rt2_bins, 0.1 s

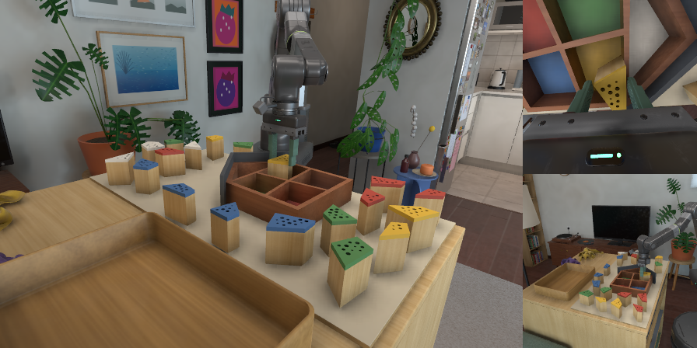R 605 210 95, 0 0 -100, -33 -94 0, 54. Base. Camera 1394 466 354, -87 -35 -35, -38 93 2

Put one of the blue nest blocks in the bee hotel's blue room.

0 129 124 136 128 128 130 130 128 128 128
